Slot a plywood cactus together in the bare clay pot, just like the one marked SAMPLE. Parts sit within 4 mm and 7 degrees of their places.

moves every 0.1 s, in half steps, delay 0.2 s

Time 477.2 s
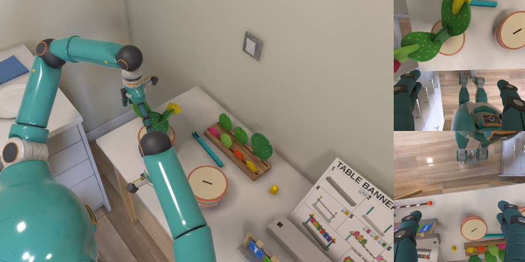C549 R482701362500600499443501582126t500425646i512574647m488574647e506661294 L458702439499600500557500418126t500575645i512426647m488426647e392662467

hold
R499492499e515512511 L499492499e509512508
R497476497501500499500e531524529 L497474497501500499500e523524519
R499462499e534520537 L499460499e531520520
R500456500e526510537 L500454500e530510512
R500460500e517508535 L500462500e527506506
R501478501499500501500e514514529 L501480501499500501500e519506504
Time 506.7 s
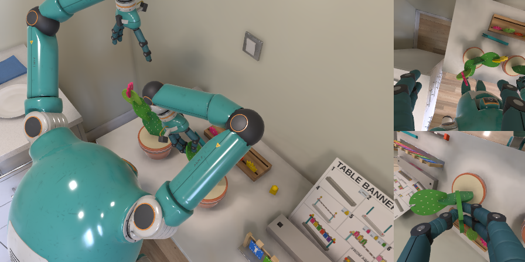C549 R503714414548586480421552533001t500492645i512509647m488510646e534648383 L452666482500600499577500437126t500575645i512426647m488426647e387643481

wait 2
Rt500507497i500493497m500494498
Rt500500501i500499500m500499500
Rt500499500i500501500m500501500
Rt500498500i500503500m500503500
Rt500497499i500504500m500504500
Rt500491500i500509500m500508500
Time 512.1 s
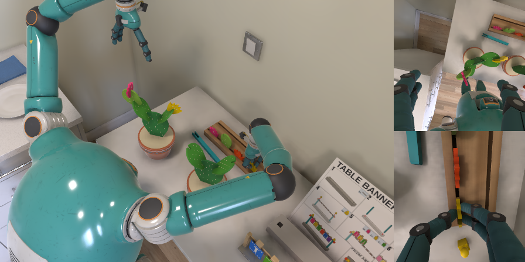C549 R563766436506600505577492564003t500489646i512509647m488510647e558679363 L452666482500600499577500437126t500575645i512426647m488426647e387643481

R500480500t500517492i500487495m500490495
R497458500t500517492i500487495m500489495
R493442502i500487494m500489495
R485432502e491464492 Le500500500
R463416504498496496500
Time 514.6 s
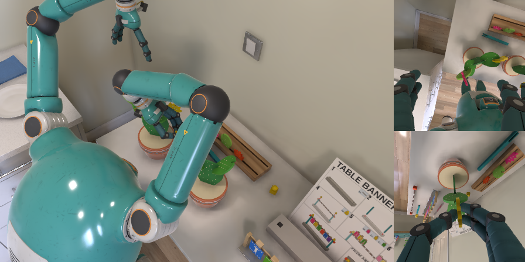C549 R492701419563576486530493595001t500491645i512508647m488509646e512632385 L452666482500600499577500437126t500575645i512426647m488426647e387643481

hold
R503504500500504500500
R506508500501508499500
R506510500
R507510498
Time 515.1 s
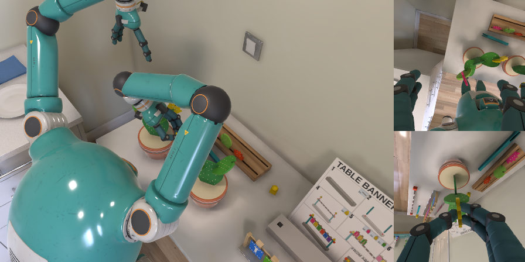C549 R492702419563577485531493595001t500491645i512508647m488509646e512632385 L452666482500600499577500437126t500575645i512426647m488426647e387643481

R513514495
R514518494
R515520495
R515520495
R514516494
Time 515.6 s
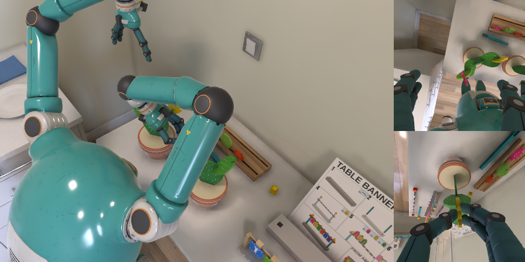C549 R495706418563576484533493594001t500491645i512508647m488509646e515634386 L452666482500600499577500437126t500575645i512426647m488426647e387643481

R510512495
R506508497
hold
hold
hold
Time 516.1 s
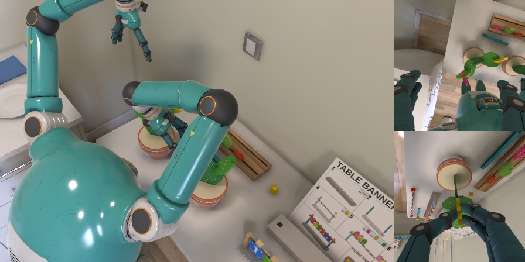C549 R497709417563576484533492594000t500491645i512508647m488509646e517635385 L452666482500600499577500437126t500575645i512426647m488426647e387643481

Rt500508497i500494498m500494498
Rt500499500i500499500m500499500
Rt500498500i500501500m500501500
Rt500497500i500503500m500503500
Rt500497500i500504500m500504500
Rt500493500i500509500m500508500
hold
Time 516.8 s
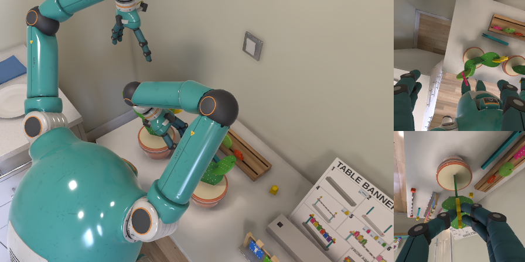C549 R498709417563576484533493594006t500487646i512510647m488511647e517635386 L452666482500600499577500437126t500575645i512426647m488426647e387643481

hold
hold
hold
R493492505
R481476509
R471464517503502503500
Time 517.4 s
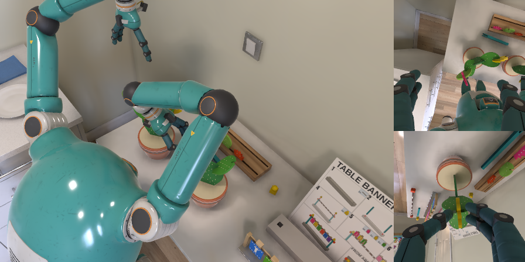C549 R498709417563576484533493594020t500481646i512518647m488518647e517635385 L452666482500600499577500437126t500575645i512426647m488426647e387643481

R470458524506504505500
R490462546512508511500e493494496
R520474578518514519500e515508498
R550496596524518525500
R572522593525520526500
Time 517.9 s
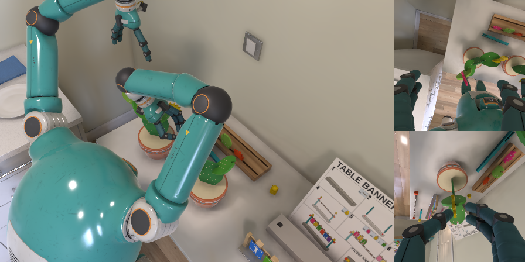C549 R492700423558580486537490592020t500481646i512518647m488518647e513633385 L452666482500600499577500437126t500575645i512426647m488426647e387643481

R582544582522522526500
R585558570521522527500e562552500
R586570563521520527500e562554495
R584578556521522527500e561560493
R583586549518522528500e558566493
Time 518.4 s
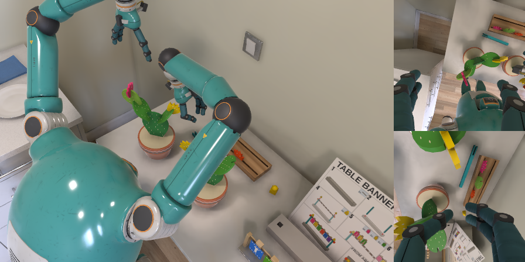C549 R511709449531595495560484579020t500481646i512518647m488518647e530647387 L452666482500600499577500437126t500575645i512426647m488426647e386643481

R580590544517522529500e555570494
R574592535514518524500e545568498
R566592529508510512500e529562510
R552586523e516552515
R536572517501500501500
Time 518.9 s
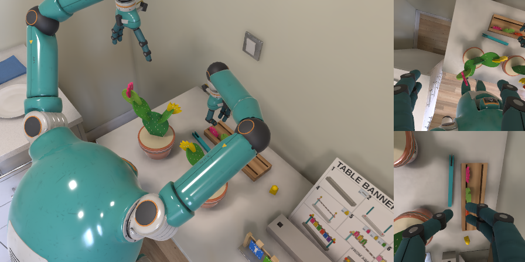C549 R530731461509600504576491565020t500481646i512518647m488518647e542662386 L452666482500600499577500437126t500575645i512426647m488426647e386643481

R524554509
R513544501
R504524501
R499510501
R500502500
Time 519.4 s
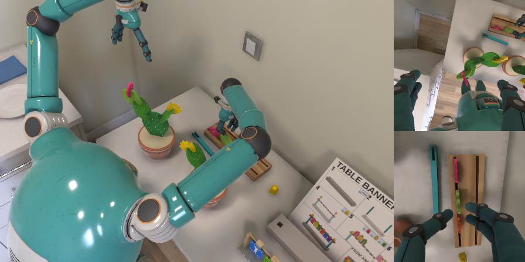C549 R539749465506600505577492564020t500481646i512518647m488518647e545674390 L452666482500600499577500437126t500575645i512426647m488426647e387643481

R500500500
hold
R500514500
R501536499
R501552499499500499500t500505500i500494500m500495500
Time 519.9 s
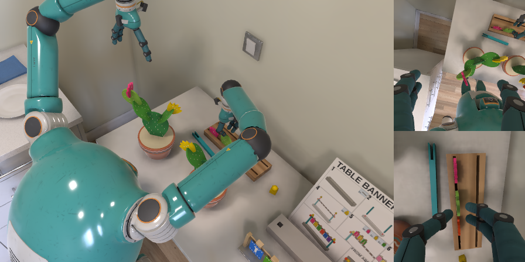C549 R539751465506600505577492564020t500481646i512518647m488518647e545675390 L452666482500600499577500437126t500575645i512426647m488426647e387643481

R501554499e499520510
R501540499t500505500i500494500m500495500
R500518500t500505500i500494500m500495500
Rt500505500i500494500m500495500
Rt500505500i500494500m500495500
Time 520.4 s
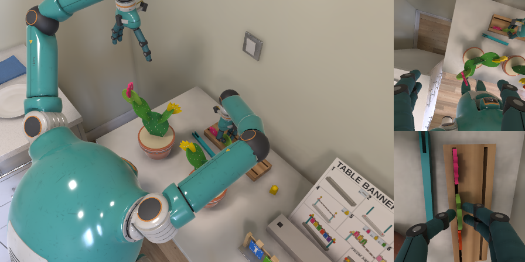C549 R540762464507600504577492564010t500486646i512512647m488513647e545679392 L452666482500600499577500437126t500575645i512426647m488426647e386642481

Rt500506500i500494499m500494500
Rt500502499i500497498m500498499
Rt500508496i500493496m500495497
R500488500t500514493i500489495m500490495
R500468500t500517491i500486494m500488494
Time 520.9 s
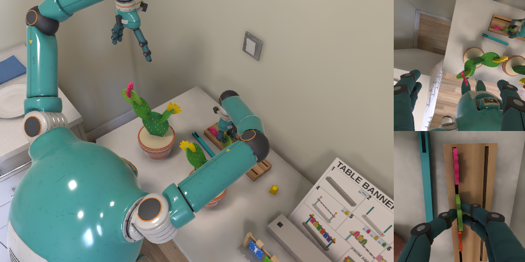C549 R540762465507600504577492564003t500489647i512509647m488509647e545679392 L452666482500600499577500437126t500575645i512426647m488426647e386643481

R501446496501498501500
R508432488505494507500m500488495
R517416472506490514500
R528404452508484521500e531468422
R537398436511480524500e530470405
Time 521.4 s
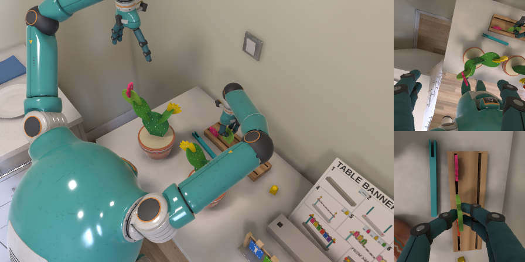C549 R541749463503600507575493566000t500491645i512508647m488509646e546675388 L452666482500600499577500437126t500575645i512426647m488426647e386643481

R540398428512480525500e527478400
R538404421512480525500
R539406416514480524500
R538412412516480523500
R533416408516482523500
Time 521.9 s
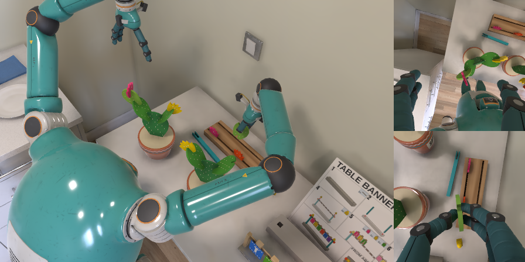C549 R551719442477596517561500579000t500491645i512508647m488509646e555668358 L452666482500600499577500437126t500575645i512426647m488426647e386643481

R527420403516482523500
R520426396518480522500e495502417
R509440394516482521500e490504414
R494454391516484521500e485510410
R476476405515486516500e481510414
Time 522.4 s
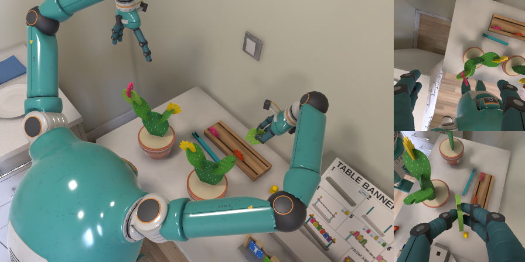C549 R557699418456586526547498588000t500491645i512508647m488509646e556669338 L452666482500600499577500437126t500575645i512426647m488426647e386643481

R465500426510490512500
R461516453
R469520477500498503500
R481516494
R493508499
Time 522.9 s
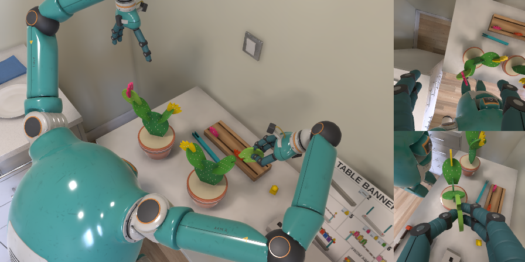C549 R549697397444577530540493592000t500491645i512508647m488509646e551672315 L452666482500600499577500437126t500575645i512426647m488426647e387643481

hold
hold
R494506503497504500500
R489512503497508500500
R489512503
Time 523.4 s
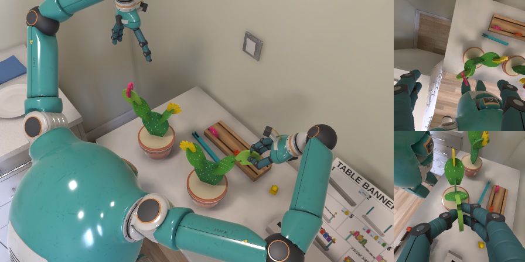C549 R548699397444577530541494591000t500491645i512508647m488509646e551673314 L452666482500600499577500437126t500575645i512426647m488426647e387643481

R492510503
R490514505
R486518506
R485520505
R485520505
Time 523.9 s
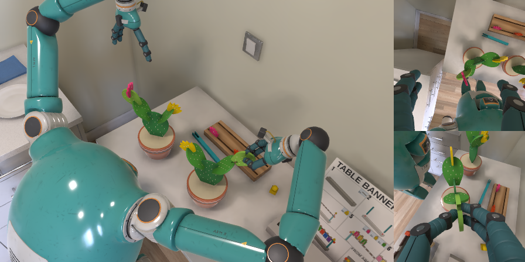C549 R545702398445578530543495590000t500491645i512508647m488509646e550673313 L452666482500600499577500437126t500575645i512426647m488426647e387643481

R487518505
R490514505
R494506503
hold
hold
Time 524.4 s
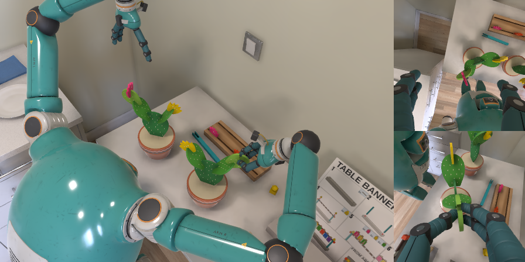C549 R542707400445578530543495590000t500491645i512508647m488509646e550674312 L452666482500600499577500437126t500575645i512426647m488426647e387643481

Rt500508496i500493497m500493497
Rt500501500i500499500m500499500
Rt500499500i500502500m500502500
Rt500498500i500503500m500503500
Rt500497500i500504500m500504500
Rt500492500i500509500m500508500
hold
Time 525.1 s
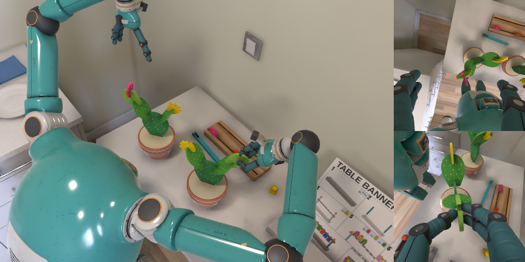C549 R541707400445578531543495590005t500488646i512511647m488511647e550674312 L452666482500600499577500437126t500575645i512426647m488426647e387643481

hold
Rm500502500
hold
R508492497i500500499
R521478492
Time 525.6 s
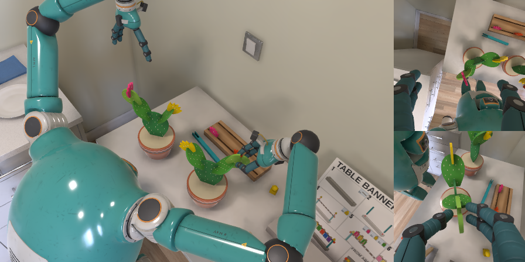C549 R541707400445578530543495590021t500481646i512519647m488518647e550674312 L452666482500600499577500437126t500575645i512426647m488426647e387643481

R529466489
R532464489
R539464508
R548466542
R543482578
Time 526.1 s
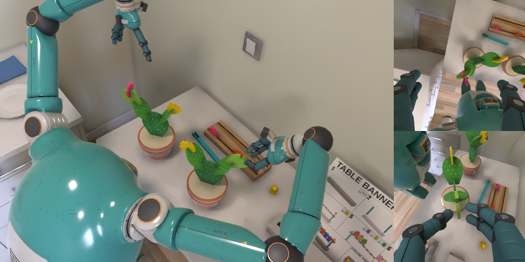C549 R548699398445578531543495590021t500481646i512519646m488519647e550673313 L452666482500600499577500437126t500575645i512426647m488426647e387643481

R525508602
R504530613494504495500e518490596
R486544615487512485500e508482592
R475552610482516478500
R467560606481518477500
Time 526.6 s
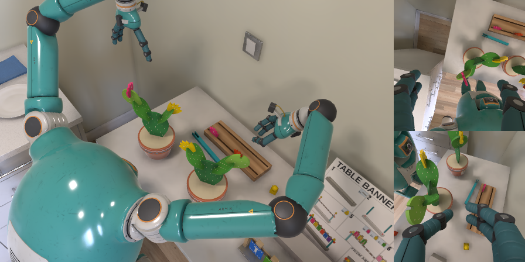C549 R555700422447580529544497590021t500481646i512519646m488519647e556671336 L452666482500600499577500437126t500575645i512426647m488426647e387643481

R463566602481520477500
R459570598482520475500
R456572592482520475500
R454576588483520474500e470494603
R454580585485520475500e462498603
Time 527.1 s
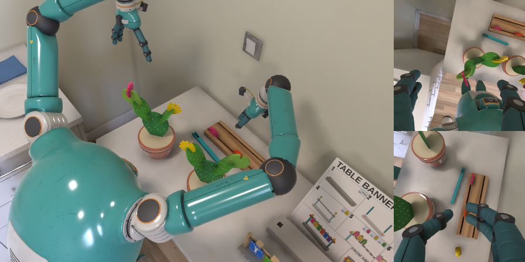C549 R545718450471594519558501581021t500481646i512519646m488519647e555668361 L452666482500600499577500437126t500575645i512426647m488426647e387643481

R454582583486520474500e453506607
R455586575486520474500e448514604
R456582568489520476500e442520596
R464578554492516479500
R473570538495510485500
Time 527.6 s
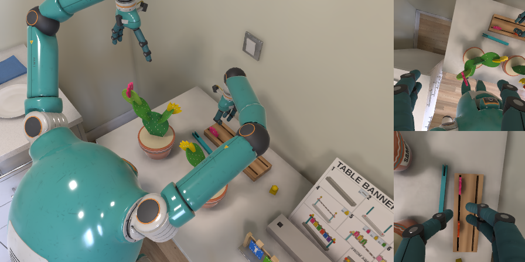C549 R532743473499600507574496567021t500481646i512519646m488519647e539671396 L452666482500600499577500437126t500575645i512426647m488426647e387643481

R482558522498506493500
R492540512500502497500
R497522506
R499508501
hold
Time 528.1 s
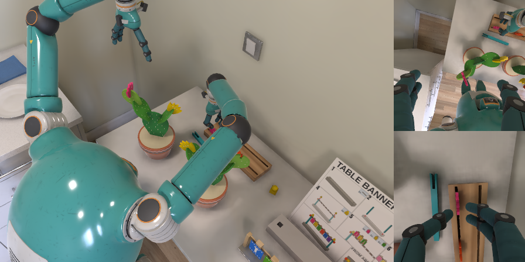C549 R528756479506600504577492564021t500481646i512519646m488519647e533678405 L452666482500600499577500437126t500575645i512426647m488426647e386643481

R500500500
hold
R500510500
R499528499
R499542499501500499500t500505500i500496500m500495500
R499544499
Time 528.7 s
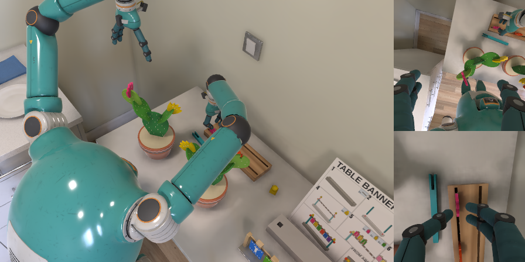C549 R528757479506600505577492564021t500481646i512519646m488519647e533679405 L452666482500600499577500437126t500575645i512426647m488426647e386643481

R500530500t500505500i500496500m500495500e499508501
R500514500t500505500i500496500m500494500
Rt500505500i500496500m500494500
Rt500505500i500496500m500494500
Rt500505500i500496500m500494500
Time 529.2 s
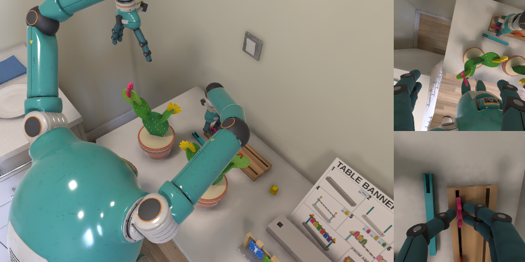C549 R527766479507600505577491564010t500487646i512514646m488513647e533683406 L452666482500600499577500437126t500575645i512426647m488426647e387643481

Rt500500499i500496500m500499499
Rt500500499i500498500
R500490500t500508496i500496498m500493497
R500470500t500515494i500493497m500488496
R500450497t500519491i500489495m500486494
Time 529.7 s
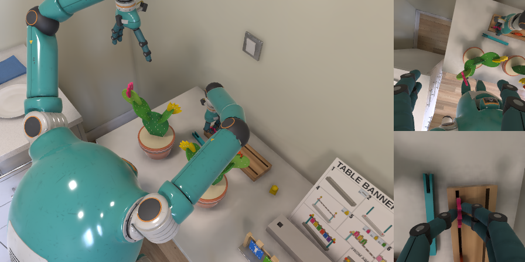C549 R527766479507600506577491564004t500489646i512510647m488510647e533682406 L452666482500600499577500437126t500575645i512426647m488426647e387643481

R502438491t500517492m500486494
R506424479500508503500
R511404464502520504500e514434458
R515394451500530506500
R518394443500536506500
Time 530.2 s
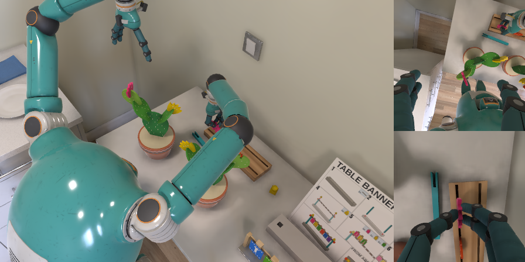C549 R528752477507600506578491562001t500492645i512510646m488508647e535675402 L452666482500600499577500437126t500575645i512426647m488426647e387643481

R520400437499538507500
R520400434497536506500e512446434
R518402430497536506500e509448429
R518404427497536506500e507454428
R520408423497536506500e506460426
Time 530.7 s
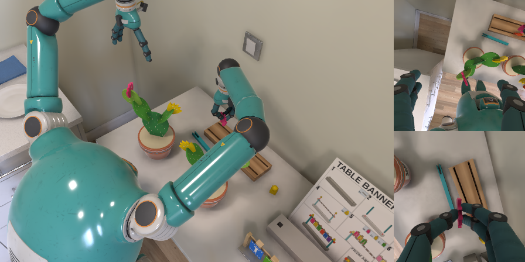C549 R533723461503600505594495534001t500492645i512510646m488508647e540658384 L452666482500600499577500437126t500575645i512426647m488426647e387643481

R519412420497538506500
R519414417497538506500
R518418413497536506500
R516424406496536504500
R515434402495536506500t500515493i500488495
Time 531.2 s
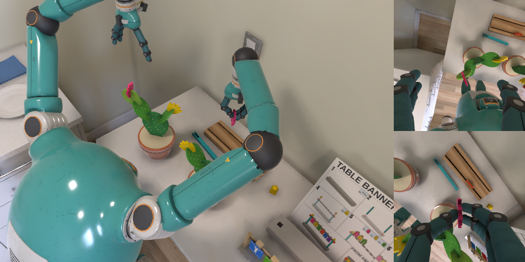C549 R539696437499600503600501495001t500492645i512510646m488508647e543646359 L452666482500600499577500437126t500575645i512426647m488426647e387643481

R513448398496532504500
R510468398496524504500e517526420
R506490408497516503500e520538428
R503514426
R498524449
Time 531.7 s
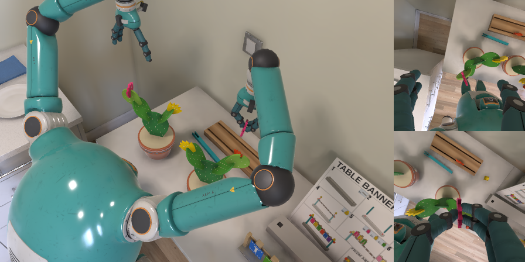C549 R543682412496600502595504469001t500491645i512510646m488508647e545648341 L452666482500600499577500437126t500575645i512426647m488426647e387643481

R495526473
R497520489
R500510497
hold
hold
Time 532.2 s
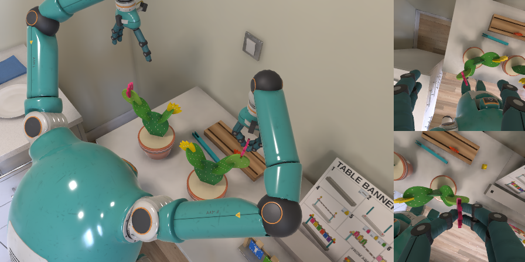C549 R543687400496600501594504466001t500491645i512510646m488508647e547655329 L452666482500600499577500437126t500575645i512426647m488426647e387643481

hold
R499504499500496497500
R499508499501494496500
R497510500
R497514500
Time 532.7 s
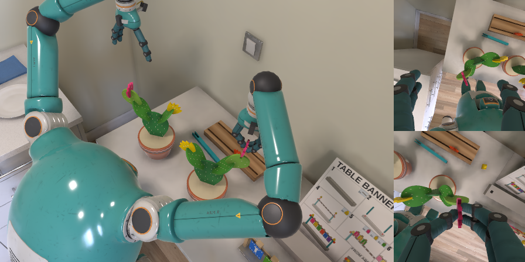C549 R542688400497600501595503468001t500491645i512510646m488508647e548655329 L452666482500600499577500437126t500575645i512426647m488426647e387643481

R497518500500498500500
R499522501
R497526500500500500500
R497526500
R499522501i500488494
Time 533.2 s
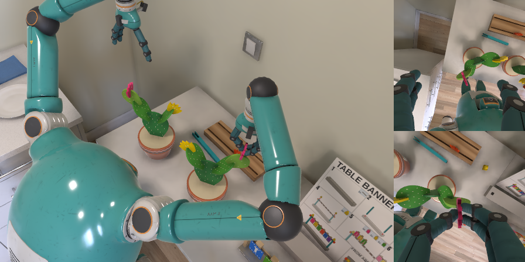C549 R542693400498600501595502469001t500491645i512510646m488508647e548656328 L452666482500600499577500437126t500575645i512426647m488426647e387643481

R499516501
R499510501
hold
hold
Rt500512495i500491496m500489496
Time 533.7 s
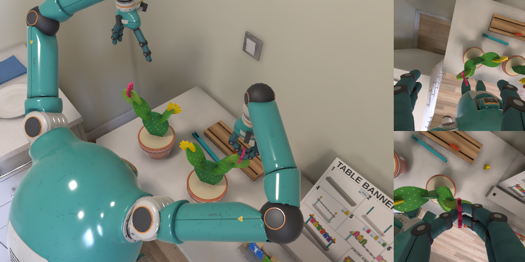C549 R541697400498600501595502469000t500491645i512509646m488508647e549658327 L452666482500600499577500437126t500575645i512426647m488426647e387643481

Rt500504499i500497499m500496499
Rt500499500i500501500m500501500
Rt500498500i500502500m500502500
Rt500497500i500503500m500503500
Rt500496500i500504500m500504500
Rt500492499i500508500m500508499
